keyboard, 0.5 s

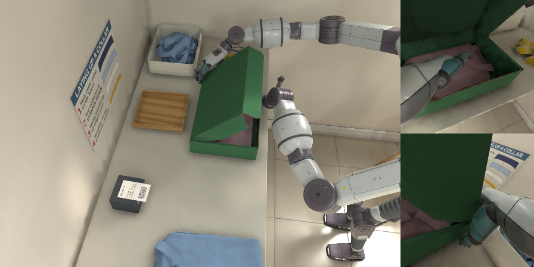R 38 1221 1267, -28 94 -20, -77 -35 -54, 80, tips 21 7 153, 30 108 155, 6 108 154. L 265 1256 1100, 18 90 39, 98 -12 -18, 34, tips 73 -128 92, 37 -174 124, 4 -191 124. Base. Camera 1290, 0 80 60, 100 0 0

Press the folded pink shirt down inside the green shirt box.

R> x1 index 0 -1 0 L> a3 r15 s1 x3 middle 1 1 1
